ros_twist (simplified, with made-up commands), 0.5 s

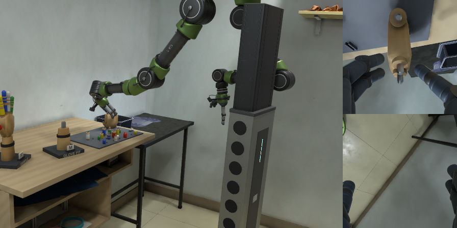R 208 -270 134, 33 -37 -87, 76 -43 48, 126, tips 0 -75 146, 12 74 147, -12 74 147. L 688 121 97, -2 -64 -76, 98 -16 11, 42, tips 0 30 146, 12 -30 146, -12 -29 147. Base. Camera -730 1457 552, 58 -79 -22, -79 -60 7

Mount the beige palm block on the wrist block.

right_twist: {linear: {x: 0.000, y: 0.000, z: 0.000}, angular: {x: 0.00, y: 0.00, z: 0.00}}
right_gripper: {position: 0.126}
right_thumb: {thumb_x: 0.000, thumb_y: 0.000, thumb_z: 0.000}
right_index: {index_x: 0.000, index_y: 0.000, index_z: 0.000}
right_middle: {middle_x: 0.000, middle_y: 0.000, middle_z: 0.000}
left_twist: {linear: {x: 0.001, y: -0.001, z: -0.018}, angular: {x: 0.00, y: 0.01, z: 0.00}}
left_gripper: {position: 0.025}
left_thumb: {thumb_x: 0.000, thumb_y: -0.015, thumb_z: 0.000}
left_index: {index_x: 0.000, index_y: 0.011, index_z: 0.000}
left_middle: {middle_x: 0.000, middle_y: 0.015, middle_z: 0.000}
cmd_vel: {linear: {x: 0.000, y: 0.000}, angular: {z: 0.000}}
